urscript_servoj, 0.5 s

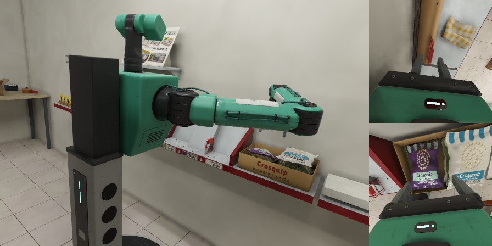R joints 91 64 -84 95 88 -92 31, 611 -427 182, 9 0 -100, 0 -100 0, 110. L joints 87 54 -85 38 87 -91 -106, 674 684 122, 0 -1 -100, -100 -1 0, 38. Torso joints 603. Base. Camera -554 -712 496, 78 57 -26, 60 -79 8
servoj([1.5929, 1.1172, -1.4650, 1.6631, 1.5394, -1.6114, 0.5399]) # right
rq_move(1) # right
servoj([1.5246, 0.9419, -1.4766, 0.6561, 1.5203, -1.5851, -1.8467]) # left
rq_move(166) # left
set_torso([0.603])
set_base([0.000, 0.000, 0.0000])

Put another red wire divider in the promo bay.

servoj([1.4365, 0.9026, -1.4522, 0.5763, 1.5252, -1.5119, -1.8979]) # left
set_base([0.000, 0.000, -0.0001])
